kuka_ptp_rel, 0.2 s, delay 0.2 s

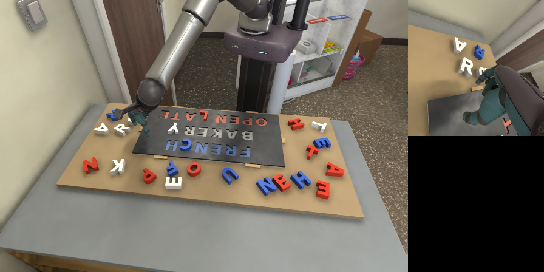R joints 3 68 -10 63 -32 61 118, 628 -191 74, 0 1 -100, -28 -96 0, 44, tips 15 6 124, 15 88 125, 6 44 74, -10 40 66, -22 39 59. Torso joints 778. Base. Camera 1062 348 682, -60 -36 -71, -50 86 -2

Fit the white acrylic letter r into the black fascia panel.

PTP_REL {A1 2.57, A2 1.81, A3 0.02, A4 -2.89, A5 -0.46, A6 -1.89, A7 -3.98}
GRIP(44.1)
